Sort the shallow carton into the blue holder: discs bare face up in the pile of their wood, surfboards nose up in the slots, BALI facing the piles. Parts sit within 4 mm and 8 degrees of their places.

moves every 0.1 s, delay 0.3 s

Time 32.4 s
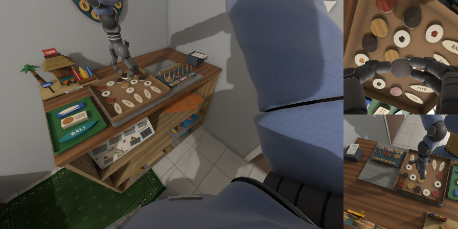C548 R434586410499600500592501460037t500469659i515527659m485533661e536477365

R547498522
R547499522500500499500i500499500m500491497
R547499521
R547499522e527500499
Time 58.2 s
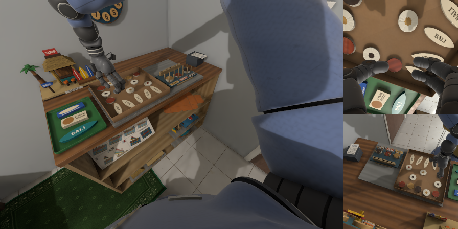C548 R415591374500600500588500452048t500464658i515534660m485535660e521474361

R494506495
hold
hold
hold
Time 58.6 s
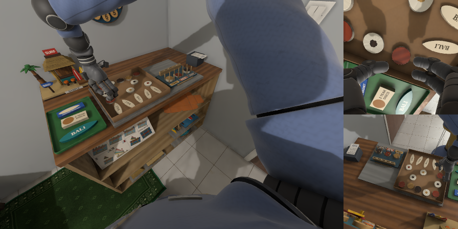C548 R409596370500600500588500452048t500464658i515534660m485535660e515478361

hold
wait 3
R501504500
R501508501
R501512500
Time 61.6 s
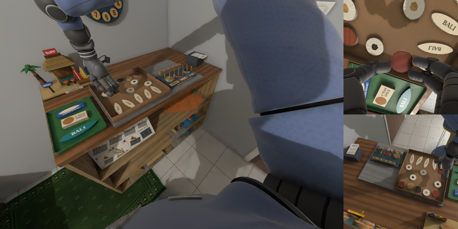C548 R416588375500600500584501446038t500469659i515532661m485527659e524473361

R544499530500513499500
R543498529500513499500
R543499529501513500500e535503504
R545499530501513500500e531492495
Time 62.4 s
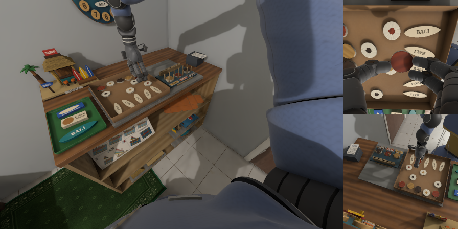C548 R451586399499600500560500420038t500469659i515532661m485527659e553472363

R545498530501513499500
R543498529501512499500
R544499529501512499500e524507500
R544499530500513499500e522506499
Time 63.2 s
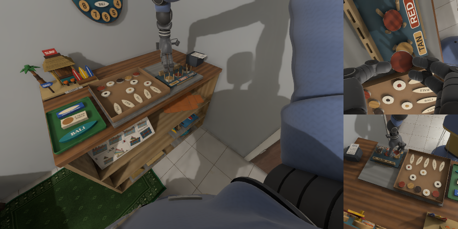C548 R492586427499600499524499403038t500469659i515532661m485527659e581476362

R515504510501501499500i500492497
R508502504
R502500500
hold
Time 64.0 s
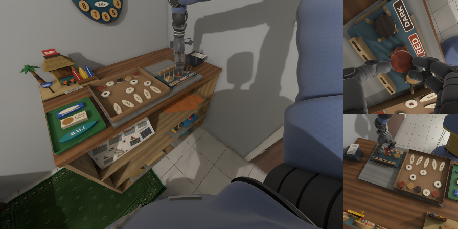C548 R507588436500600500517500401038t500469659i515532661m485527659e586479362

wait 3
R499502499
R499506499500499500500
R499510499e498505504
R500512499
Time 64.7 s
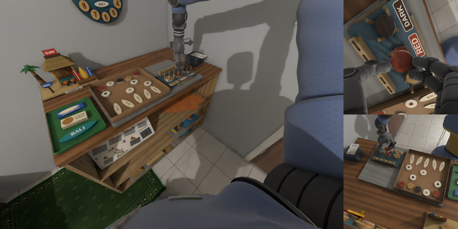C548 R507588436500600500517500401038t500469659i515532661m485527659e586480362

R499514498
R499516499
R500514499
R500511499
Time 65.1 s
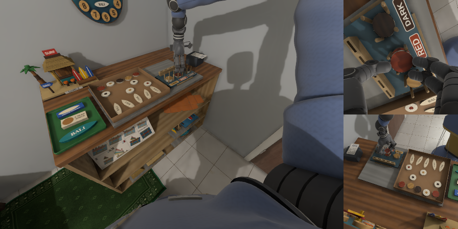C548 R507594436500600500518500402038t500469659i515532661m485527659e586482364

hold
hold
Ri500491497m500500501
hold
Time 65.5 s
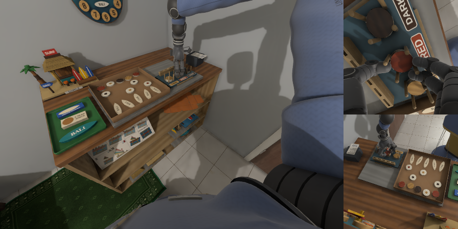C548 R507600436500600500518500402038t500469659i515532661m485527659e586485365

Rt500504498i500494498
Rt500502499i500498499m500500499
Rt500499500i500501500m500501499
Rt500497500i500502500m500502499
Rt500496500i500504502m500504500
Rt500496500i500503501m500504500
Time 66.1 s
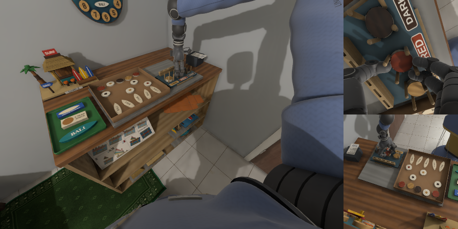C548 R507600436500600500518500402038t500469659i515533661m485527659e587485365

R499499499t500497500i500501500
Rt500498500
hold
Rm500502500
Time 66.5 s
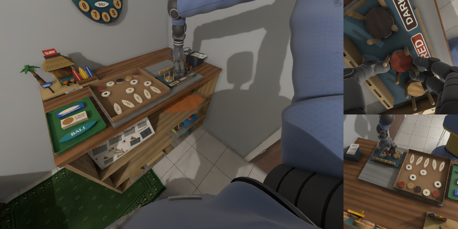C548 R507600436500600500517500402046t500465659i515536662m485532659e587485365

Ri500500499m500502501
hold
Rm500501501
R500497499m500501501
R500491499
R499483498
R498474498
R497468498
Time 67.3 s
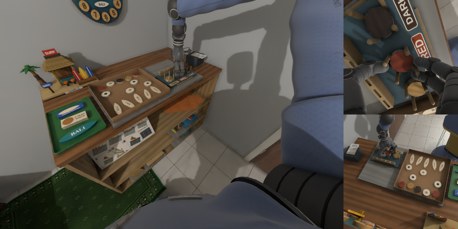C548 R507600436500600500517500402048t500464659i515535660m485534660e587484365

R491466497500501500500e487485495
R481467496500502500500e480485496
R467480494500504499500e472493503
R455492493500506500500e465501509
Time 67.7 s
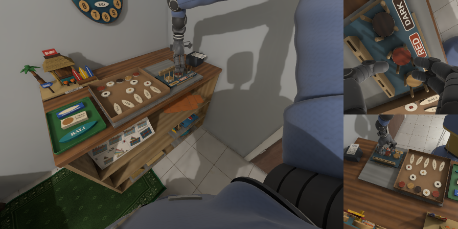C548 R506589436500600500517501401048t500464659i515535660m485534660e585478362

R448502492500507500500e462506511
R448506491500507500500e461509512
R447507491500507500500e460510511
R447506491500507501500e458508509
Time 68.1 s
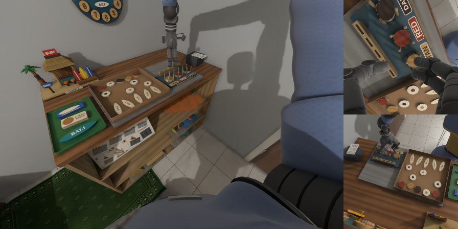C548 R490581434500600500510500401048t500464659i515535660m485534660e571476364

R446507491500507501500e454501503
R446506491500507501500e453501501
R447506490501507500500e455508503
R448507491501507500500e456513504
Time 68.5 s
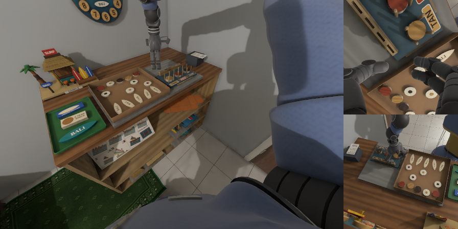C548 R468585431500600500499500400048t500464659i515535660m485534660e553477366

R448507492500507501500e455515503
R447507491500507501500
R446507491500507501500
R448507491501507500500
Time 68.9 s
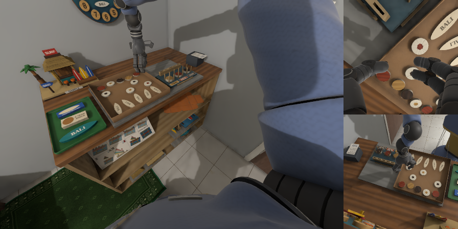C548 R448588428501600500490500401048t500464659i515535660m485534660e538479367

R453508492501505500500
R459510493501503501500
R470510495
R481507496
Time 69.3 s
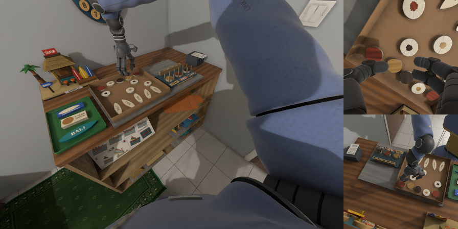C548 R423592425501600500478500402048t500464659i515535660m485534660e513487366

R492503498500500500500
R497500498
hold
hold
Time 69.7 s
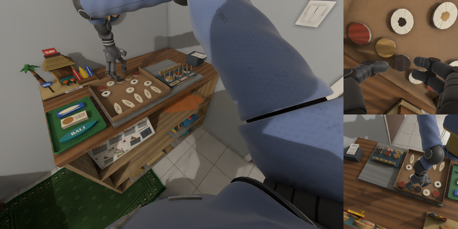C548 R412596423500600500477500403048t500464659i515535660m485534660e505491365

hold
hold
hold
R500499499
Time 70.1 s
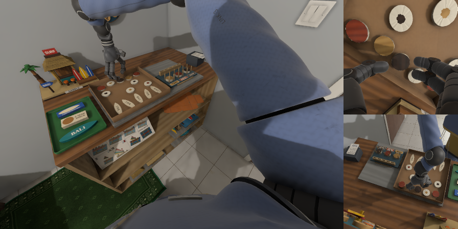C548 R411596423500600500477500403048t500464659i515535660m485534660e505491365

hold
R500499499
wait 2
R500503499
R500507499
R500512499e497508503
R500514499e497508503
R499513498
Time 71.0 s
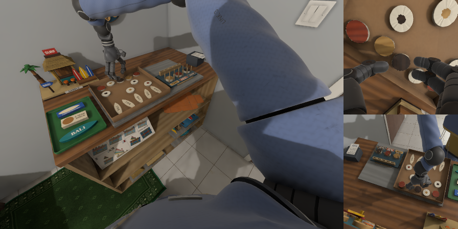C548 R412597423500600500477500403048t500464659i515535660m485534660e505492366

R499510498
hold
R500500499
hold
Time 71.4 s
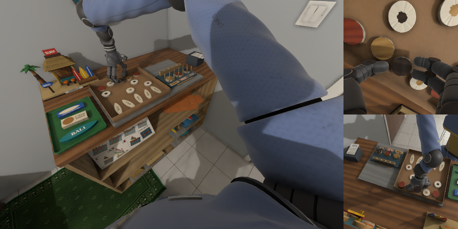C548 R412604423500600500477500403048t500464659i515535660m485534660e505495367

hold
Rt500504500i500495500m500496500
Rt500505500m500495500
Rm500495500
R499499498t500501500i500499500m500499500
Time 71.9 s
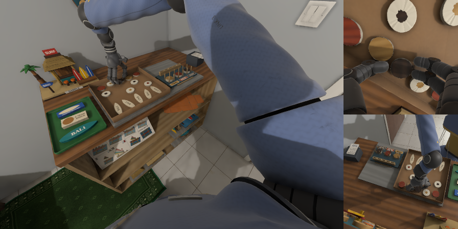C548 R412604423500600500477500403048t500464659i515535660m485534660e505495367

Rt500503499i500499499m500499499
Rt500505498i500497499m500497499
R500498499t500507497i500496498m500495498
R500491499t500506498i500497499
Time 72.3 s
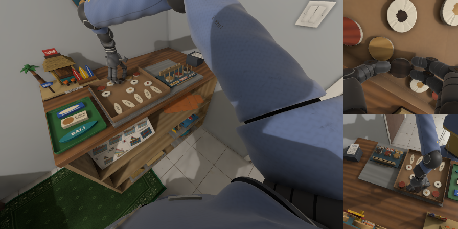C548 R412604423500600500477500403041t500467659i515531660m485531660e505495367

R500482499i500498499m500493497
R502469499500499500500
R508460500500497500500i500499500
R523461505500492500500
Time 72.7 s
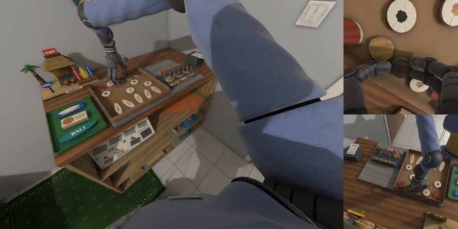C548 R412602423500600500477500403038t500469658i515527659m485533661e505493366

R538473509500486499500
R547486513500482500500
R551494513500480500500e538486503
R552499513500480499500e537487501
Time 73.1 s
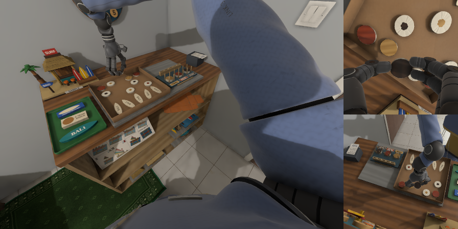C548 R417589424500600500482500402037t500469659i515526658m485532661e510486364

R551498513500481499500e536489501
R552498513500480499500e536491501
R552499513500480500500e534491499
R552499513500480500500e534494499
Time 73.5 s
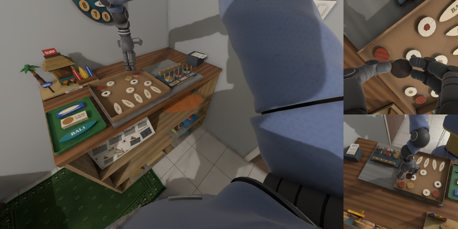C548 R441585431500600500515500401037t500469659i515526658m485532661e531476364

R551498513500481499500e536504504
R550498513501481499500e535505504
R552499513500480499500e533501501
R550498512500480499500e533505502
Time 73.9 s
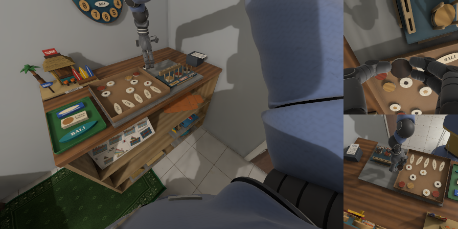C548 R463585437499600500544500410037t500469659i515526658m485532661e548473364

R550498513500480499500e532506501
R552499513500480499500e529504499
R551498512500481499500e531507500
R550498512501481499500e530507500
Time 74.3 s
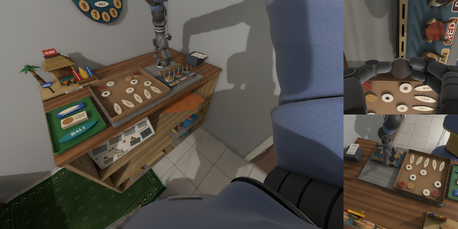C548 R486585443499600500569500427037t500469659i515526658m485532661e564474363

R549499512501481499500e524503497
R545501510500485499500e521505498
R539504509500490499500e523515503
R529506507500495499500
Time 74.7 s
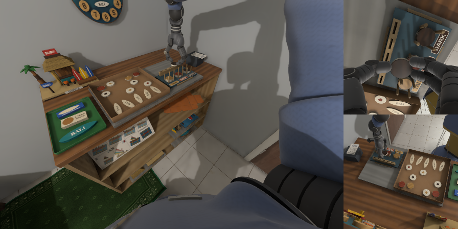C548 R508586448500600500587500450037t500469659i515526658m485532661e577475361

R520506504
R508501500
R502499498
hold
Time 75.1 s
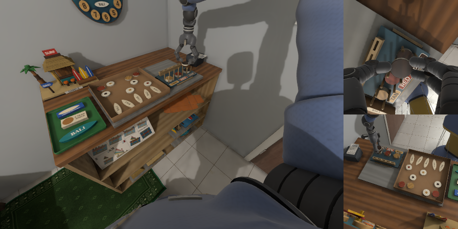C548 R523588452500600500593500462037t500469659i515526658m485532661e585478362

hold
R499503500500501500500
R499507500
R500513499500501500500
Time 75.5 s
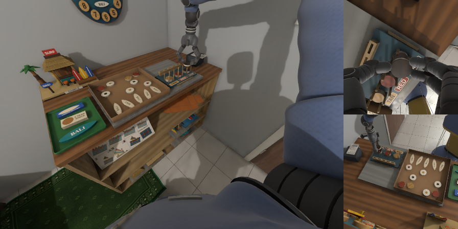C548 R525588452500600500593500462037t500469659i515526658m485532661e586478362

R500516499
R499516499501501500500
R499512499
R499506498
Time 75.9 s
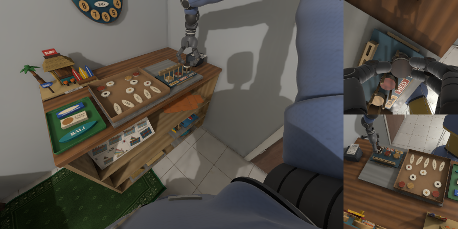C548 R525593453500600500592500461037t500469659i515526658m485532660e587482363

hold
hold
hold
R500499499
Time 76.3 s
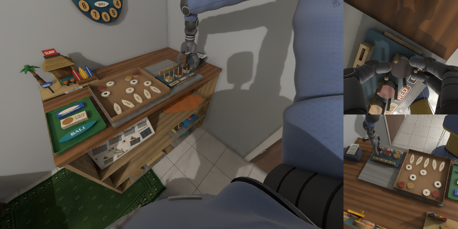C548 R525598452500600500592500460037t500469659i515526658m485532660e587484364

Rt500504499m500494498
Rt500501499m500498499
Rt500499500i500501500m500501500
R499499499t500498500i500502500m500502500
Rt500496500i500504500m500504503
Rt500496500i500504500m500504504
Rm500503503
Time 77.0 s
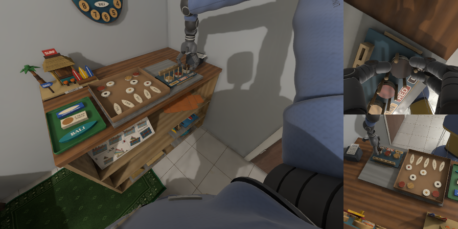C548 R525598453500600500592500460038t500469659i515526658m485533660e588484364

Rt500498500i500504501m500499499
Ri500504501m500498497
hold
Ri500502501
